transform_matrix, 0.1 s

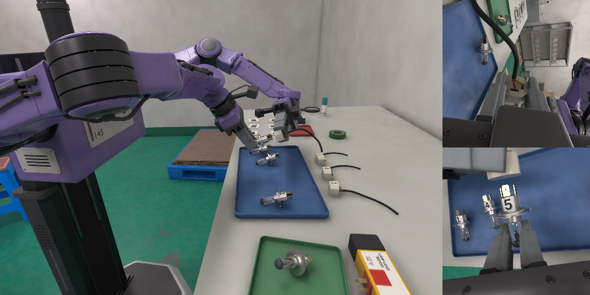R 494 89 116, 48 25 -84, 16 -97 -20, 15. L 578 101 142, -11 -97 -22, -33 -17 93, 29. Camera 571 -573 382, -22 90 -38, 97 21 -7
right matrix: 0.865 0.156 0.477 0.494 0.038 -0.968 0.249 0.089 0.500 -0.197 -0.843 0.116; gripper: 0.015
left matrix: 0.937 -0.332 -0.108 0.578 -0.173 -0.173 -0.970 0.101 0.303 0.927 -0.219 0.142; gripper: 0.029

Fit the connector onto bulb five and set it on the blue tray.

right matrix: 0.865 0.156 0.477 0.494 0.038 -0.968 0.248 0.089 0.500 -0.197 -0.843 0.116; gripper: 0.000
left matrix: 0.934 -0.335 -0.125 0.577 -0.174 -0.119 -0.978 0.100 0.312 0.935 -0.170 0.141; gripper: 0.001
